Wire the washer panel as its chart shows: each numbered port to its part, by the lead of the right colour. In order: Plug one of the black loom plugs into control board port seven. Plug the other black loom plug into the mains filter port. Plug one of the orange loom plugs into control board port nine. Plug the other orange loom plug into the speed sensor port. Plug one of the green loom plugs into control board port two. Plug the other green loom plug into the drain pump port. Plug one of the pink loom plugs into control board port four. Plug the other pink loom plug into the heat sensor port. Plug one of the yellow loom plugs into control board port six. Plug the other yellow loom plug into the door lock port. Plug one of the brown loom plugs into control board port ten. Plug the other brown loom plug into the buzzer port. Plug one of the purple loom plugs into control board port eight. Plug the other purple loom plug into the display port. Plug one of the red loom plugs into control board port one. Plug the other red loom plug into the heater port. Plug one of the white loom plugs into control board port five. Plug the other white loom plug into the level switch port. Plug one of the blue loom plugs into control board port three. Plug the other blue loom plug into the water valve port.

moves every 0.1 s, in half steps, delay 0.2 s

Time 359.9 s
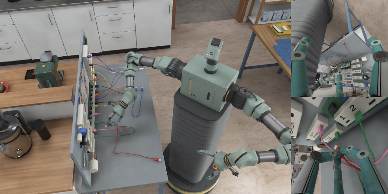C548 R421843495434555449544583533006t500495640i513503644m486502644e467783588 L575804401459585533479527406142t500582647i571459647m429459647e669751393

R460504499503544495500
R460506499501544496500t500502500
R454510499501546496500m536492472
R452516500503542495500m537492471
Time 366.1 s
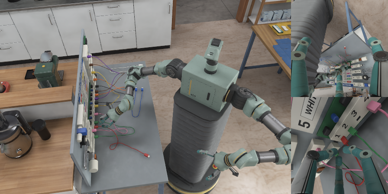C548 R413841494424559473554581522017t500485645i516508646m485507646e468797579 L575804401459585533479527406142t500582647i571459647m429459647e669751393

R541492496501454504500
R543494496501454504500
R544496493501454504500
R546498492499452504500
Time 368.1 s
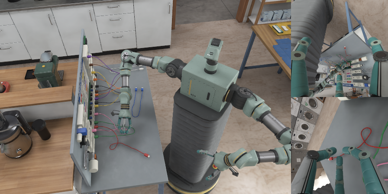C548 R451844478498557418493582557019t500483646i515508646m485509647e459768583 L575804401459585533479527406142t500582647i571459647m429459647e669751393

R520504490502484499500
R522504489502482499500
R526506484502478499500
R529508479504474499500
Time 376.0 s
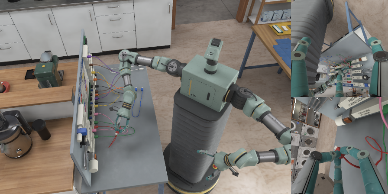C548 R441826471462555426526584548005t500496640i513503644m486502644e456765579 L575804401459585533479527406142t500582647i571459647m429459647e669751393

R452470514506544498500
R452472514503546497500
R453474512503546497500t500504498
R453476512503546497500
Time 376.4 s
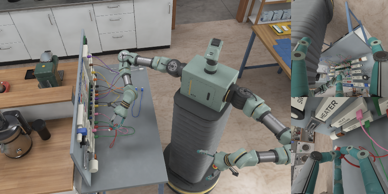C548 R431821474444558441540582542006t500495640i513503644m486503644e454766575 L575804401459585533479527406142t500582647i571459647m429459647e669751393

R455478511504546499500t500503499
R457480511503546497500
R459484508501546498500
R459486508501546498500m537491471
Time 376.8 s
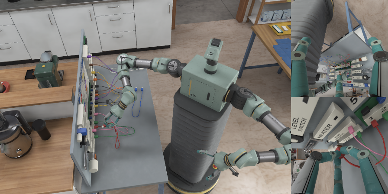C548 R422817477431560460552580530006t500495640i513503644m486503644e451769568 L575804401459585533479527406142t500582647i571459647m429459647e669751393

R458492506502546499500t500503499
R456496505502538499500m536492472
R455504503502528499500t500502499
R468504504
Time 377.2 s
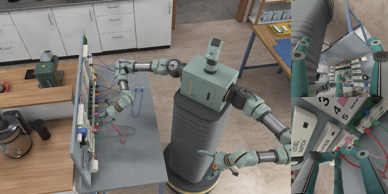C548 R414815478423561481559579515006t500495641i513503644m486503644e449772558 L575804401459585533479527406142t500582647i571459647m429459647e669751393

R486500502500506500500
Rt500502500i464492472
Rm537492471
hold
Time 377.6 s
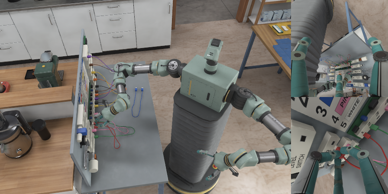C548 R409816479422562489561579510006t500495640i513503644m486503644e449773556 L575804401459585533479527406142t500582647i571459647m429459647e669751393

hold
R501498502t500501500m536492472
hold
hold
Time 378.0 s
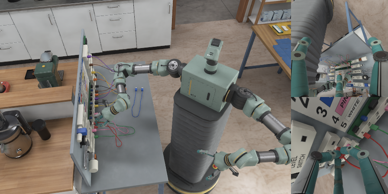C548 R409816479422562488561579510006t500495641i513503644m486503644e449773555 L575804401459585533479527406142t500582647i571459647m429459647e669751393

R494498502500502500500i463492471m537492471
R486498502
R481498499499502498500
R482498501i464492472m537493472
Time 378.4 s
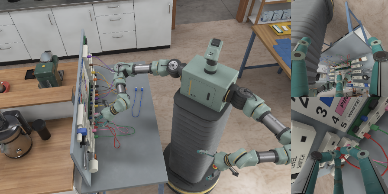C548 R408816479422562489561579509006t500495641i513503644m486503644e449773555 L575804401459585533479527406142t500582647i571459647m429459647e669751393

R485498500t500500501
R485498500
R485496500i463493472
R487496500
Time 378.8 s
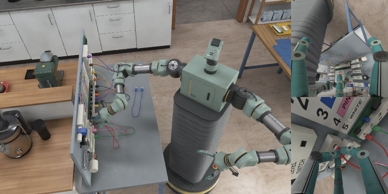C548 R405817479423562489562578509006t500495641i513503644m486503644e449773555 L575804401459585533479527406142t500582647i571459647m429459647e669751393

R488498502
R490498501t500499501
hold
hold
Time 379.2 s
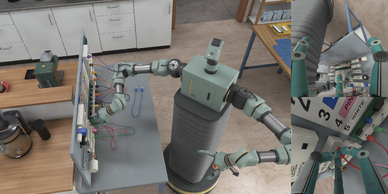C548 R403816478423563489562578509006t500495641i513504644m486503644e449773555 L576804401459585533479527406142t500582647i571459647m429459647e669751393

Rm537493471
R492498502i463492471
R486498502
R482498501t500498501
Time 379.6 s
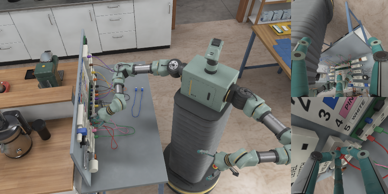C548 R403816478423563489562578509006t500495641i513504644m486503644e449773555 L576804401459585533479527406142t500582647i571459647m429459647e669751393

R477498501
R477498501
hold
R490498503
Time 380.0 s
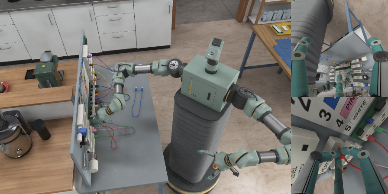C548 R402816478423563489562578509007t500494642i513504644m486504644e448773554 L576804401459585533479527406142t500582647i571459647m429459647e669751393

R499498504
R506498505
hold
Rm537493472
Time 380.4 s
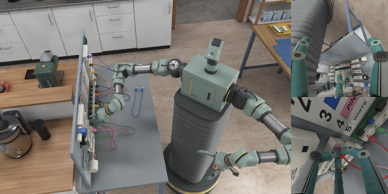C548 R402817478423563489562578509007t500493642i513504644m486503644e449773554 L575804401459585533479527406142t500582647i571459647m429459647e669751393

R504496505t500501500
hold
hold
Rt500494500i491500494m509501494
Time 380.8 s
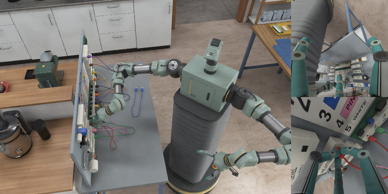C548 R402817478423562489562578509007t500493642i513504644m486503644e448773555 L575804401459585533479527406142t500582647i571459647m429459647e669751393

Rt500491500i507504499m493504499
Rt500488500m493504499
Rt500497500i507504498m493505498
Rt500503500i508504500m492505499
Rt500503502i502503502m498503502
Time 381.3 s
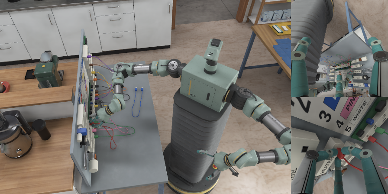C548 R402816478423562489562578509022t500483642i518507643m481506643e449773555 L575804401459585533479527406142t500582647i571459647m429459647e669751393

Rt500500503i498502503m503501503
Rt500497503i495500502m507500502
Ri497500502m505500502
Rt500498502
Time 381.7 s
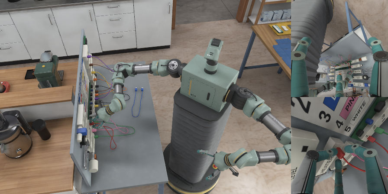C548 R402816478423562489562578509025t500485645i521510645m478510644e449773555 L575804401459585533479527406142t500582647i571459647m429459647e669751393

Rt500499501
Rm500500501
Rt500499501
R502498501
R513496502
R526496505t500498500
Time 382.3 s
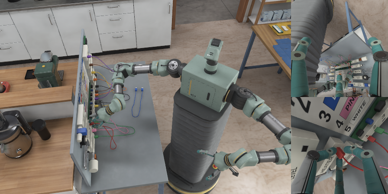C548 R402816478423562489562578509024t500484646i519510646m481510647e449773555 L575804401459585533479527406142t500582647i571459647m429459647e669751393

R547488509500502494500t500499500
R560482513502506487500
R562480513501516481500t500501500
R554486513502528479500
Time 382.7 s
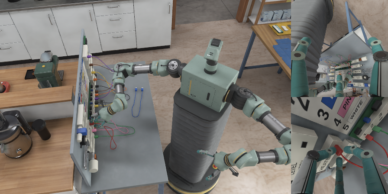C548 R408816479424564490563577508025t500482647i519510646m481510647e449772555 L575804401459585533479527406142t500582647i571459647m429459647e669751393

R543494512500538479500
R537498512499542482500
R534502515497544482500
R532502517497544484500
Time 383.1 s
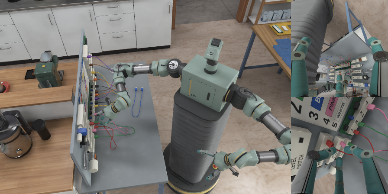C548 R417814482432573502573568497024t500483647i519510646m481510647e447772549 L575804401459585533479527406142t500582647i571459647m429459647e669751393

R533502519497544484500
R535504519496544487500
R535504521494544487500
R538506522494544487500
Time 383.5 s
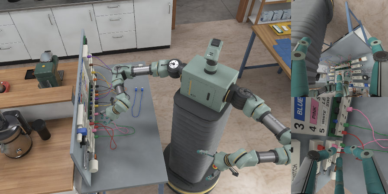C548 R423815485442580518576561475024t500483647i519510646m481510647e446768544 L575804401459585533479527406142t500582647i571459647m429459647e669751393

R537506526494544487500
R540508528493544490500
R540510530493544492500
R541510532493546492500
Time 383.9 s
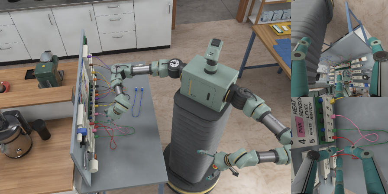C548 R430817489455584529570554453024t500483647i519510646m481510647e445763542 L575804401459585533479527406142t500582647i571459647m429459647e669751393

R541510533494546493500
R542510535494546495500
R543510537495544497500
R543510539497546497500
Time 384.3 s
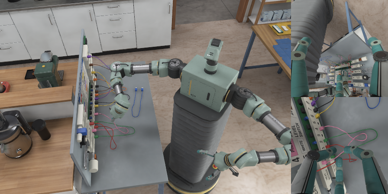C548 R438819495468587536556549433024t500483647i519510646m481510647e445760543 L575804401459585533479527406142t500582647i571459647m429459647e669751393

R544512541497546497500
R544512541499546498500
R542510542500544500500
R542510544502546499500
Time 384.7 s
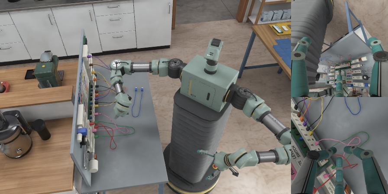C548 R446822502480589542535546419024t500483647i519510646m481510647e445758546 L575804401459585533479527406142t500582647i571459647m429459647e669751393

R541510546502546499500e504504526
R542510548504546499500
R540510549506544500500
R538508549506544500500
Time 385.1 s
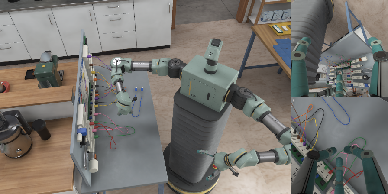C548 R453824509493588546511547412024t500483647i519510646m481510647e446757551 L575804401459585533479527406142t500582647i571459647m429459647e669751393

R538508549508546498500
R538508549508546498500
R536508550508544498500
R534508550508544498500
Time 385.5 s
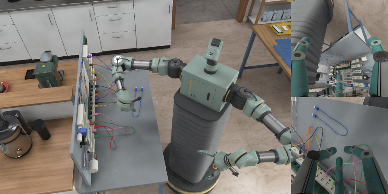C548 R460826518507586550487551415024t500483647i519510646m481510647e447757557 L575804401459585533479527406142t500582647i571459647m429459647e669751393

R532506551509544495500
R532506551509544495500
R530506550509544495500
R530506550509544495500
